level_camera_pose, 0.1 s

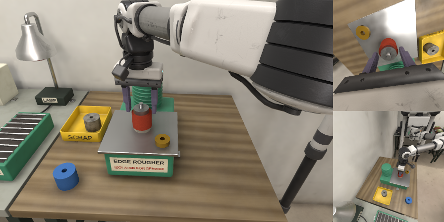R -61 311 487, 0 100 0, -99 0 11, 58. Base. Camera 480, 1 55 84, 100 -2 0
R485578372500600500401500511058 B500500500

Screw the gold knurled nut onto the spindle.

R485574372500600500401500511058
